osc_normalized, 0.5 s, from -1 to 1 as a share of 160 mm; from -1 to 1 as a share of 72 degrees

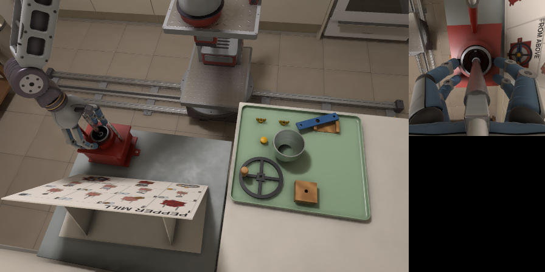R 791 -230 117, 2 22 -98, 100 -2 2, 63, tips 18 -40 147, 18 39 146, -18 40 147, -18 -41 147. Base. Camera 1119 217 832, -45 -14 -88, -17 98 -7

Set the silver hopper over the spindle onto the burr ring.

[-0.004, 0.002, 0.344, 0.000, 0.000, 0.000, -0.01, 0.000, 0.000, 0.000, 0.000, 0.000, 0.000, 0.000, 0.000, 0.000, 0.000, 0.000, 0.000, 0.000, 0.000, 0.000]
